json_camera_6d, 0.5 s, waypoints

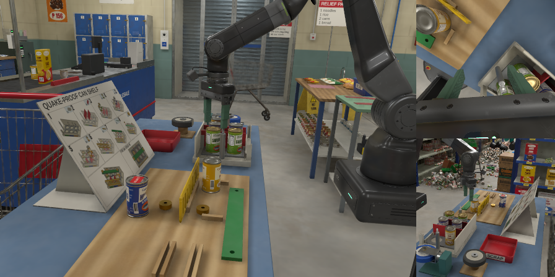R 23 -54 1027, -4 95 30, -58 -26 77, 75. Base. Camera 419, 4 -96 -29
{"arm": {"position": [0.023, -0.054, 1.027], "rotation": [-0.813, 0.145, -0.563, -0.581, -0.264, 0.770], "gripper": 0.075}, "base": [0.000, 0.000, 0.000]}

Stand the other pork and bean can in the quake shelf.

{"arm": {"position": [0.012, 0.024, 0.896], "rotation": [-0.902, 0.095, -0.421, -0.430, -0.282, 0.858], "gripper": 0.075}, "base": [0.000, 0.000, 0.000]}
